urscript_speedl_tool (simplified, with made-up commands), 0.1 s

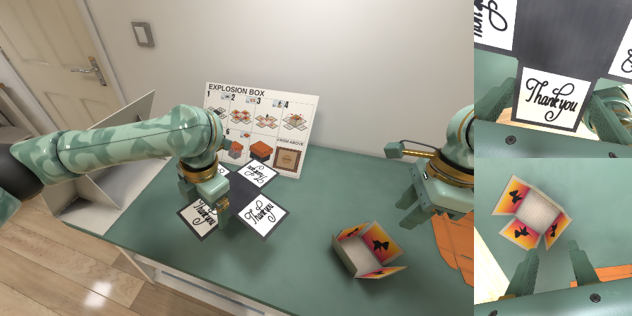R 358 349 219, 0 100 0, 41 0 91, 40. L -67 374 248, 0 100 -1, 71 -1 -70, 96. Base. Camera 1326, 0 66 75, 100 0 0

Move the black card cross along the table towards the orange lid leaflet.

right: speedl(in_tool([0.000, 0.000, 0.000, 0.00, 0.00, 0.00]), a=5)
right: rq_move(163)
left: speedl(in_tool([0.000, 0.000, 0.000, 0.00, 0.00, 0.00]), a=5)
left: rq_move(52)
set_base([-0.002, 0.036, 0.09])
